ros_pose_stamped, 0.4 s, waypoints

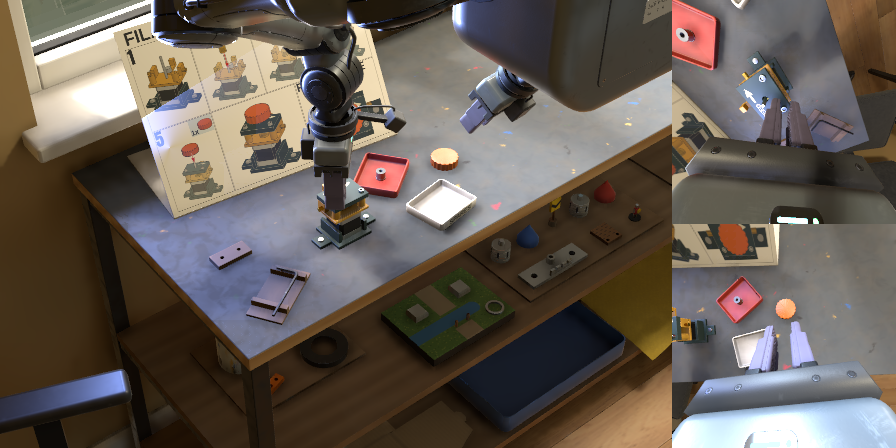R 389 -216 125, 54 5 -84, 9 -100 0, 22. L 406 47 92, 0 0 -100, -74 67 0, 13. Base. Camera -629 799 1148, 61 -44 -66, -60 -80 -2
right_pose: {position: {x: 0.3892, y: -0.2155, z: 0.1253}, orientation: {x: -0.959, y: -0.041, z: -0.281, w: 0.012}}
right_gripper: {position: 0.0217}
left_pose: {position: {x: 0.4061, y: 0.0475, z: 0.0916}, orientation: {x: 0.405, y: -0.914, z: 0.001, w: 0.001}}
left_gripper: {position: 0.0131}
base: {forward: 0.0000, left: 0.0000, turn_left: 0.000}

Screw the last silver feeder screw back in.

right_pose: {position: {x: 0.3892, y: -0.2155, z: 0.1252}, orientation: {x: -0.959, y: -0.041, z: -0.281, w: 0.012}}
left_pose: {position: {x: 0.4060, y: 0.0476, z: 0.0905}, orientation: {x: 0.548, y: -0.837, z: 0.001, w: 0.001}}
base: {forward: -0.0001, left: 0.0001, turn_left: 0.000}
